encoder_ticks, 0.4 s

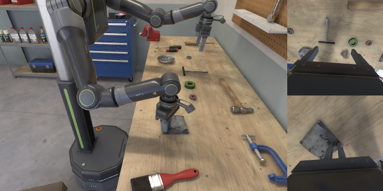R joints 18 31 89 32 -106 33, 501 -401 22, 2 1 -100, -49 -87 -2, 16. L joints 70 1 43 11 -114 17, 679 102 203, -9 0 -100, 0 -100 0, 110. Torso joints 842. Camera 462 -931 543, -9 82 -57, 99 10 0
2257,2404,3058,2415,847,2429,16,2839,2057,2536,2175,749,2237,110,842

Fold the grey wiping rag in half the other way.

2254,2403,3053,2412,855,2425,16,2839,2057,2535,2175,750,2237,110,842
